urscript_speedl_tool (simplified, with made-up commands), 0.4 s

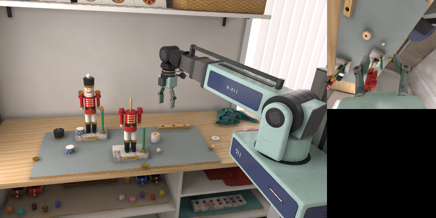R 40 445 1141, -1 100 0, 68 0 -73, 62. Base. Camera 705, 2 38 92, 100 -6 0

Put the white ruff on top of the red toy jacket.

speedl(in_tool([0.231, 0.090, 0.142, 0.00, 0.00, 0.00]), a=5)
rq_move(91)
set_base([0.000, 0.000, 0.000])
